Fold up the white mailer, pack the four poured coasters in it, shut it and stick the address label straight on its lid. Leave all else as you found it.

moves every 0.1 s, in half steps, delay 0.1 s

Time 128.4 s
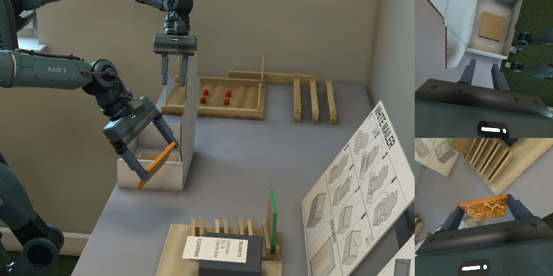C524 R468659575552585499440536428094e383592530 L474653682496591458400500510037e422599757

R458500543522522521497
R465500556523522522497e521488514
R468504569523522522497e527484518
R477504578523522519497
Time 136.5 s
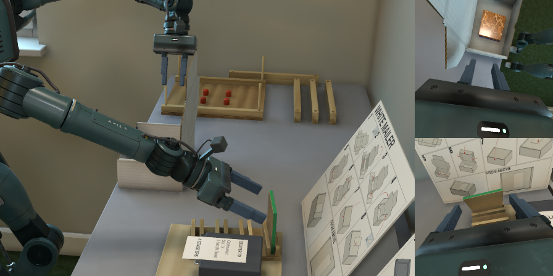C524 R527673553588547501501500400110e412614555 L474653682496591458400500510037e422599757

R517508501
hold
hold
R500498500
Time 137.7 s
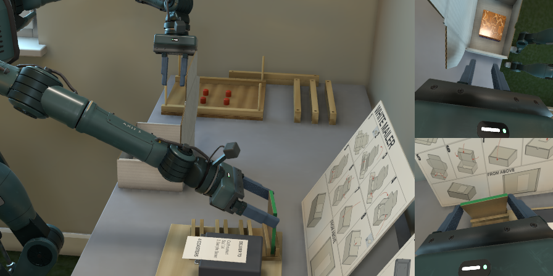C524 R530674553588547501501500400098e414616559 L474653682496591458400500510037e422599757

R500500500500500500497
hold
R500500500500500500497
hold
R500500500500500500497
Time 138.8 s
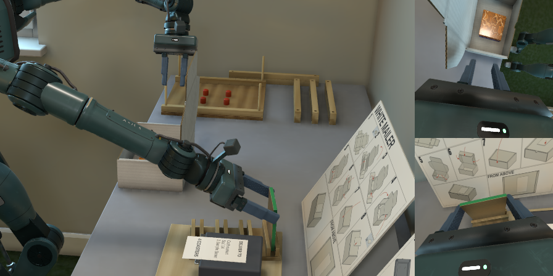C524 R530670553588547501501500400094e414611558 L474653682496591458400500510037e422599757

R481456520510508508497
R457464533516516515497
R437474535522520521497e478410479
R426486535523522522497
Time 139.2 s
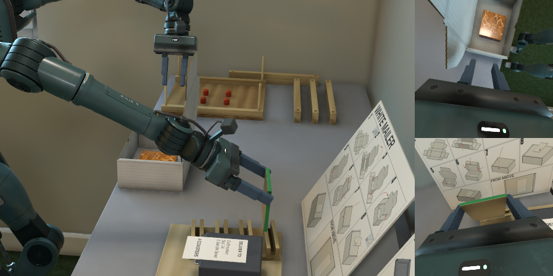C524 R524662557585553498492508401094e411594554 L474653682496591458400500510037e422599757

R421494529523524522497e463450466
R418496526523522522497e458472457
R417496524524522521497e454486453
R418498523524522521497e454500453
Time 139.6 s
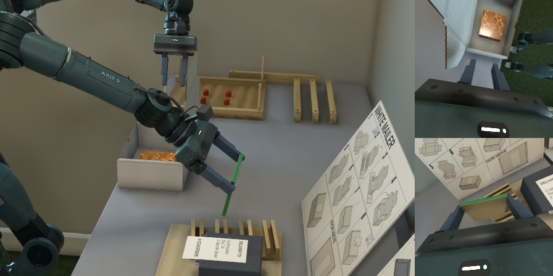C524 R506660563574567494473522406094e402586545 L474653682496591458400500510037e422599757

R417498524523522522497e455512454
R417498524523522522497e455518457
R414500524524522521497e454522458
R417500524524522521497e458516465
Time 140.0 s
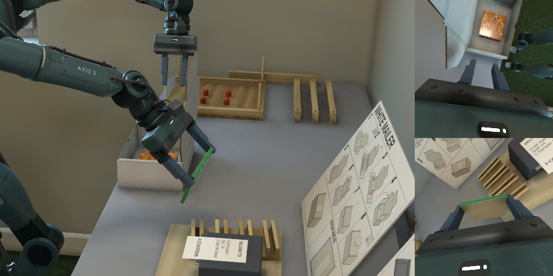C524 R491659568564577494456530415094e394588538 L474653682496591458400500510037e422599757

R422500525523524522497
R429498529523524522497
R437500538524522521497
R444502548524522521497
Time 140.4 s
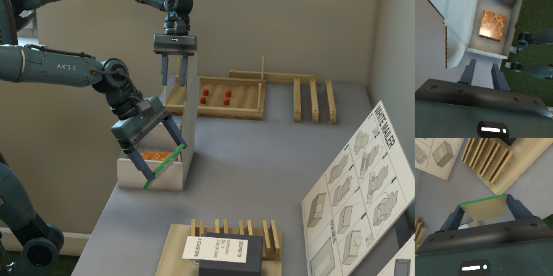C524 R472659574549587499435536433094e386590532 L474653682496591458400500510037e422599757

R450504561523522522497
R456504573523522522497
R461504582523522522497e530494521
R468506589524522521497e536492527
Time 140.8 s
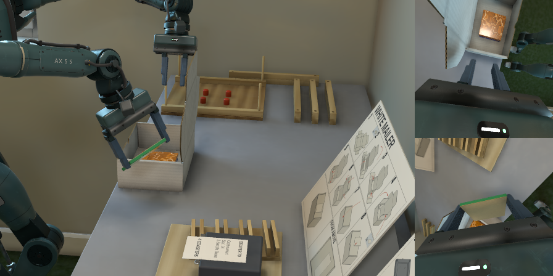C524 R462659586537593507421535449094e388590533 L474653682496591458400500510037e422599757

R477506591524522521497e540494532
R487506587524522521497
R499510585524522521500
R508514580523522519500
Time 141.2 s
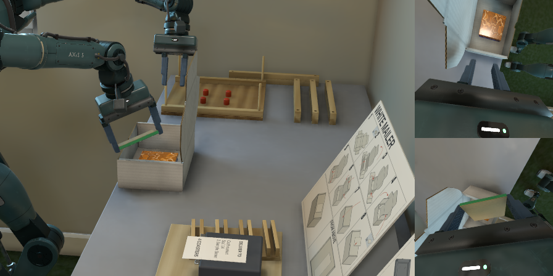C524 R457661607522596520408527472094e399590542 L474653682496591458400500510037e422600757

R513520580523522519500
R515526579524522521500e542524540
R515534570524522521500e536530537
R517542560523522519500e532538535
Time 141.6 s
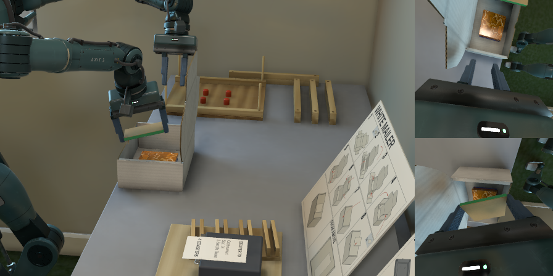C524 R459665623513594531402517489094e407594549 L474653682496591458400500510037e422599757

R519558550522522521500
R521564543520522519500
R514542525514514509500
R504514507
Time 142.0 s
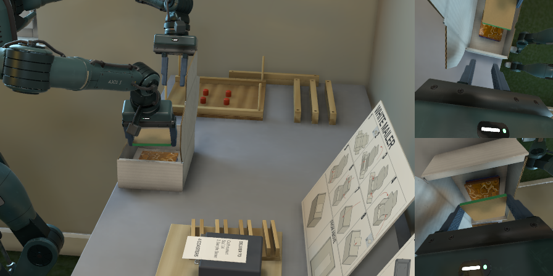C524 R463678635504589546400500509094e413606557 L474653682496591458400500510037e422599757

R500500500500500500500
hold
R500500500500500500500
hold
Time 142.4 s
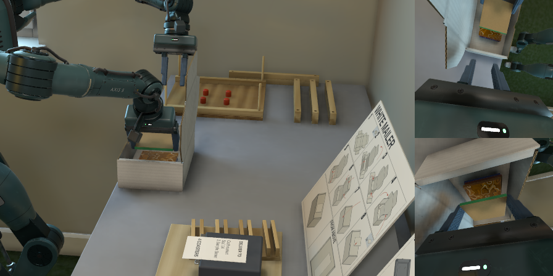C524 R463679636504588546400500510094e413606557 L474653682496591458400500510037e422599757

R500504500
R503532506
R504562513
R502554511
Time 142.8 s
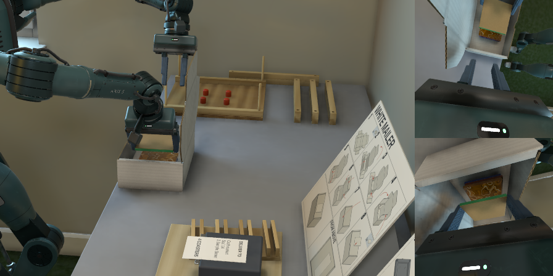C524 R464681636505588547400500510094e414608557 L474653682496591458400500510037e422599757

R503530503
R501510499
hold
hold
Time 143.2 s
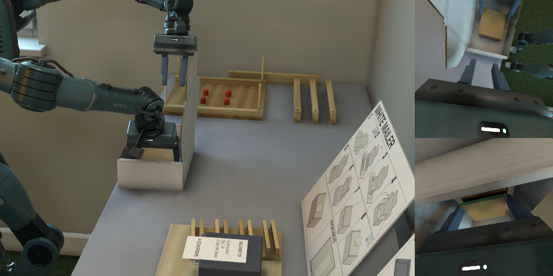C524 R464689637505588547400500510094e415613560 L474653682496591458400500510037e422599757

R500498500500500500510 L500500500500500500540
L500500500500500500540
L500500500500500500540
L500500500500500500534
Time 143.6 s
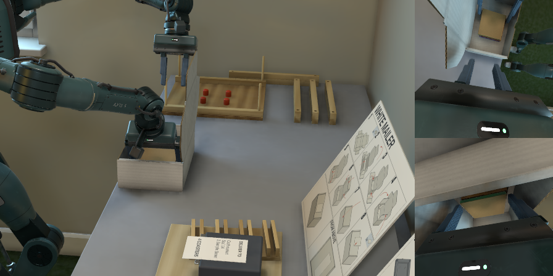C524 R464689637505588547400500510104e415613560 L474653682496591458400500510047e422599757

hold
hold
hold
hold
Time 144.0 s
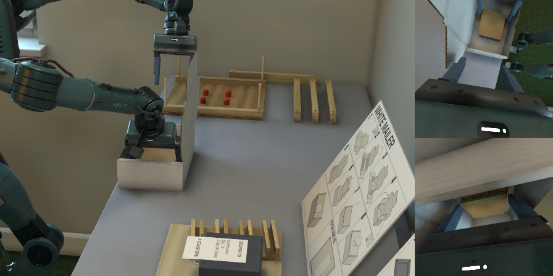C524 R464689637505588547400500510104e415613560 L474653682496591458400500510081e422599757

R499494499e501488501
R495456486
R493416474
R490404463
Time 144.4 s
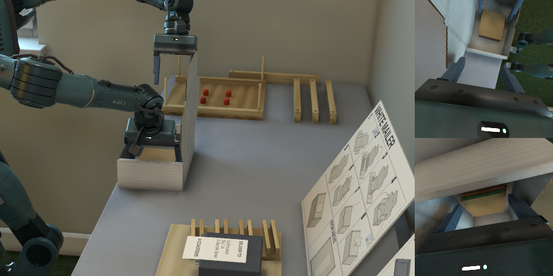C524 R463683635505588547401500510104e413607556 L474653682496591458400500510081e422599757

R489410453503500500500e467458452 L500494500503500500500e499500499
R490426436514500501500e453478440 L503474500513500499500e508482485
R494440419521500500500 L507450499524500500500
R495450405524500500500 L513430496528500499500
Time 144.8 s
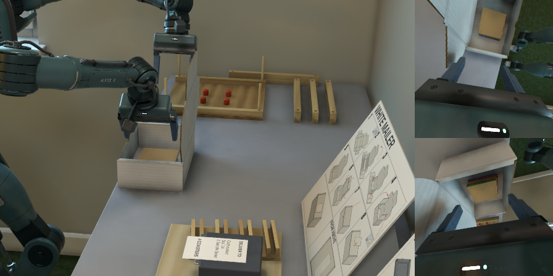C524 R461665624505585552401500510104e403602543 L474649682496593463400499510081e424595753

R495460402524500500500 L520434498531500499500
R507454401528500499500e444514453 L534456499528502499500
R520454409528500499500 L547484495524502500500
R544462433526500498500 L563498494521500500500
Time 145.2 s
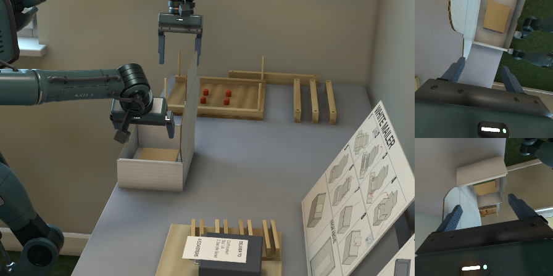C524 R461656605506575566401498510104e392605534 L478638681497598482401498510081e428588744

R563476459521500500500 L570500493518500499500
R576486482 L545500496513500499500
R578494494503500500500 L516500499504500499500
R548498502 L501500501
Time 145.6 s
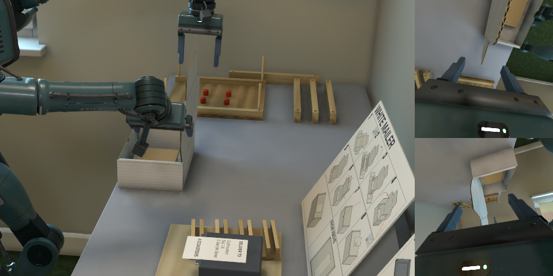C524 R476649595506564577401497510104e401609541 L491638680496600496401497510081e433587728

R517500504
hold
R501500499
hold
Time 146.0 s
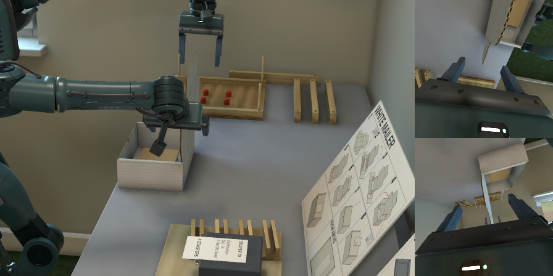C524 R480649595506564577401497510104e403609543 L491638680497600495401497510081e433587728

hold
hold
hold
L497500500
hold
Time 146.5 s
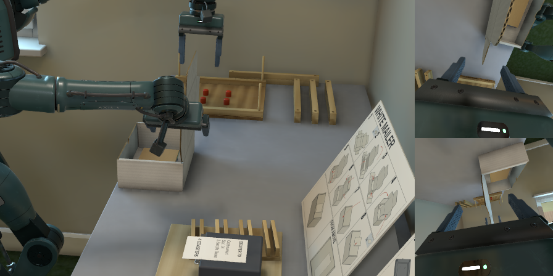C524 R480649595506564576401497510104e403609543 L491638680497600495401497510081e433587728

hold
hold
R500520524500500500460e504500504 L499530499500502500460
R502536547500500500460 L494558497500504500460
R503540548500500500460 L496560498500502500460
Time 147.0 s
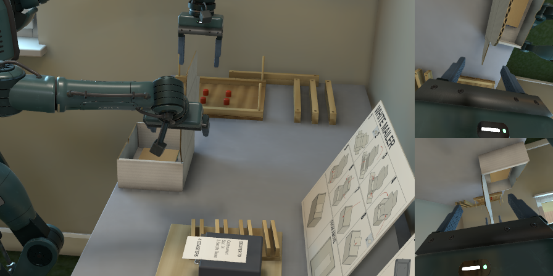C524 R480652598506564576401497510094e404609544 L490642680497600495401497511072e433590729

R503530536500500500460 L499542499500500500460
R502516517500500500460 L499522499500500500460
R501504507500500500460 L499508499500500500460
R500500500500500500460 L500500500500500500460
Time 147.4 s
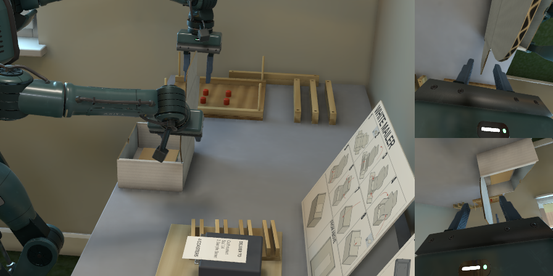C524 R481657605506564577401497510064e405612546 L490650679497600495401497511036e434592730

R500500500500500500460
R500500500500500500460
R500500500500500500460
R500500500500500500464
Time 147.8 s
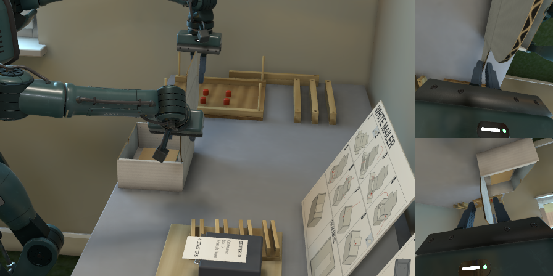C524 R481657605506564577401497510036e405612546 L490650679497600495401497511005e434592730

hold
hold
hold
R494500500499516496500 L492500500499486499507
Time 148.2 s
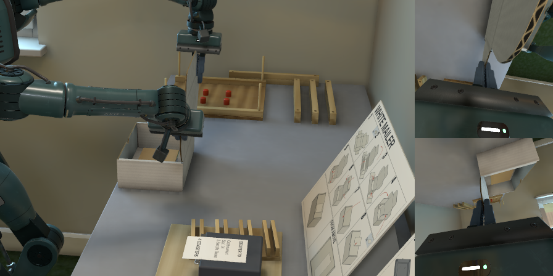C524 R481657605506564577401497510003e405612546 L490650679497600495401498511002e434592730

R486500502499532496500 L483500499499470496500
R480500502499538496500 L479500498499462496500
R481500503497538494507e450478457 L479500498499462496500e490486522
R483500505497536494500e458472465 L480500499499462496500e491482519
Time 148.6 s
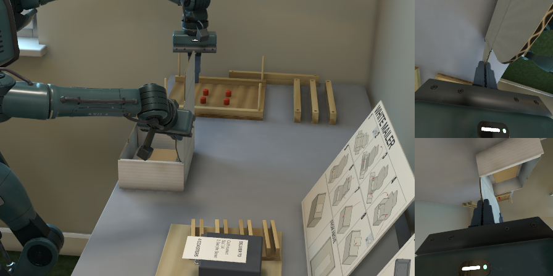C524 R478657605525564573405500532002e394609536 L486650679501600495401501490002e432590735

R483500505499536496500e464468473 L480500499499462496500
R484502506499538496500 L482500498499462496500
R485502508500538494500 L483500496499462496500
R488500508500528494500 L486500497499470496500
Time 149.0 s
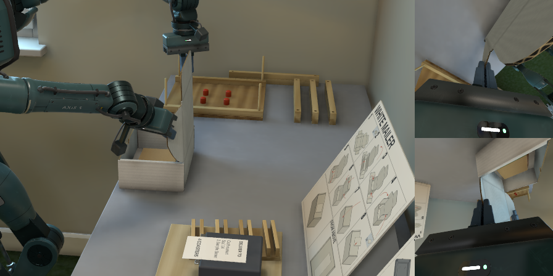C524 R474658607547562563418504557003e388602531 L482650679506600494407504463002e430588739

R493500507500520497500 L489500497497478497500
R493502507500518500500e503466506 L492502497499480499500
R491502508500516500500e501494501 L492502497499482499500
R490504509501520499500e492534491 L489500497497480497500
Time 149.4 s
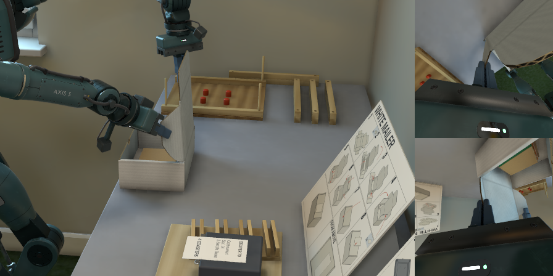C524 R472658608558560555429505570003e388596532 L480650678510599494415505447002e429587740

R490506509500524497500e488562487 L488502492499476496500
R488508508500528497500 L486504491497472494500
R490508509502532496500 L485502489495468494500
R488510511502536493500 L484502488493466493500
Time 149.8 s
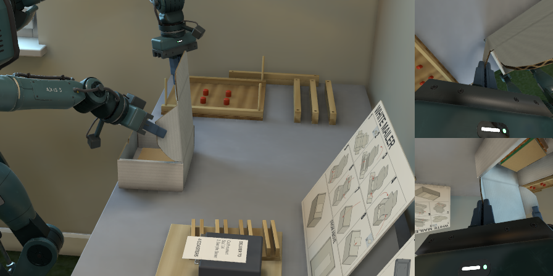C524 R470658610568558545441507580003e386606530 L478650677513599495425507434002e429585741

R488510514503536492500 L484504488493464490500
R488512514505536493500 L484504488492464488500
R488512514505536493500 L485504487491464490500
R488514514505536493500e535542533 L484504485491464490500
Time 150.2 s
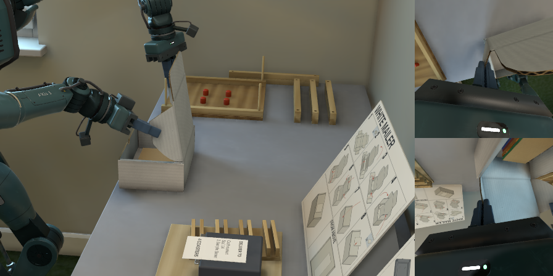C524 R467659613583549525468507595003e389620534 L473652675521598496449507415002e428584742

R489516515505536490500 L484506485491466487500e496490498
R489516515506534489500 L484508485489468485500e497488497
R488516516508532488500 L485508484488468484500
R489518518509532486500 L485508481488468484500
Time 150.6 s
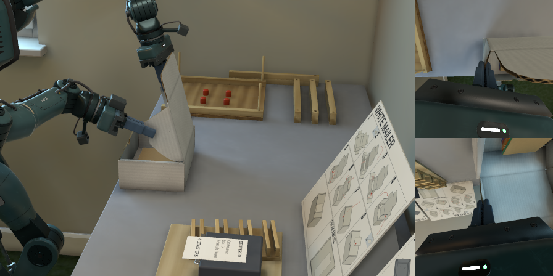C524 R465660616591541506491504600003e395628541 L470653672530595496470505405002e427582742

R488520516509530486500 L485510484485470484500
R488522514508528485500 L484512485487474482500
R484528509502518479500 L482518492490480477500
R481532503497508473500 L479522495491488473500
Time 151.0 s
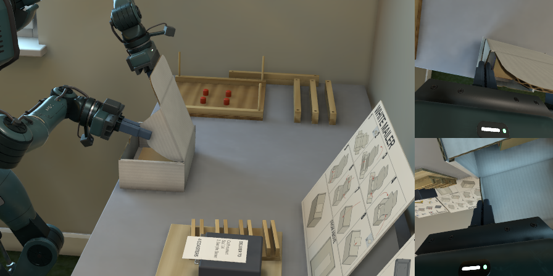C524 R463662619596525485517495598003e400642554 L466656669545589496496498400002e428583741

R482536501494502470500e489532515 L477528499494496467500
R483538499493500469507e491528514 L476532500497502467500
R485538498490498471500e488526511 L479534503500506467500
R487534495490496477500e490518507 L483530502501508469507
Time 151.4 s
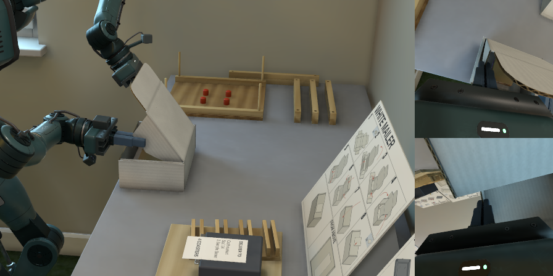C524 R459667620599503484516493598003e398646556 L462662670563577495499495400002e429587740

R493522495493498490500 L489518499502506482500
hold
hold
hold
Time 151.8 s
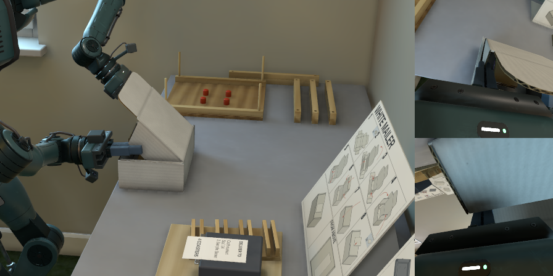C524 R458671619599489487512495599003e397649557 L460666670574567494495496400002e431592738

hold
R499508499497502506490 L500498497503506500540
L494494497506508500540
L476478500510516502540e491470505
L462462505515522505540
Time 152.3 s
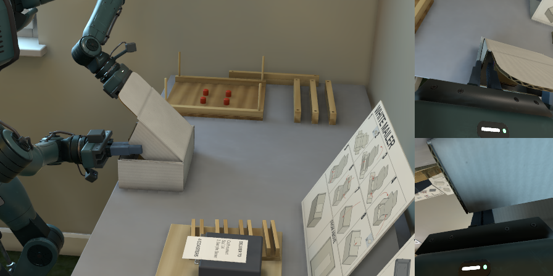C524 R458671619599489488512495599002e397649557 L459665670573568492491498400018e431591738

L465458518520526507500
L476464530521528508500
L485468543521530508500e453474573
L492470548521530508500e446498587
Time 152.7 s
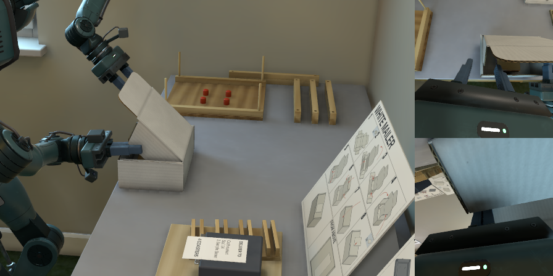C524 R458671619599489488512495599002e397649557 L452656675568572488471511405054e425581744

L500468538521530508500e450502573
L505466523521530508500
L508458509521530508500
L511454501521530508500
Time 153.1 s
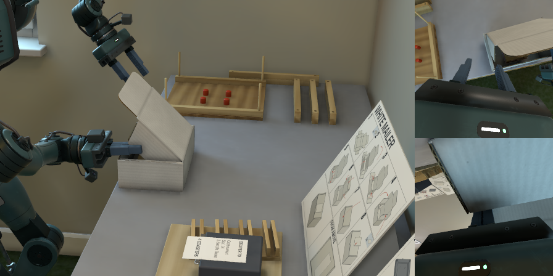C524 R458671619599489488512496599002e397648557 L452647682559579484447524419054e413577760

L512452495521530508500
L513450494522530507500
L513456491522532507500
L512468489521532508500
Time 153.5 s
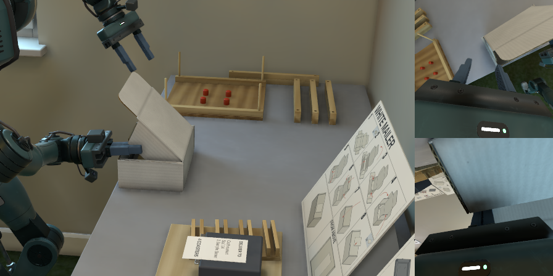C524 R458671619599489488512496599002e397648557 L454637680552584484429532437054e410570759

L512480484521530508500
L515488475521530508500e516478464
L515494460520530507500e525478447
L515496446520530507500
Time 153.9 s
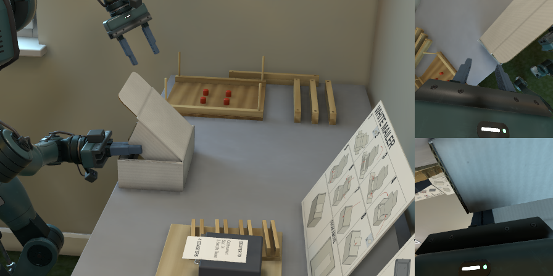C524 R458671619599489488512496599002e397649557 L457633675543589487415535461054e413565751

L514498433521530508500
L512500424521530508500
L507504418520530507500
L504510412520530507500
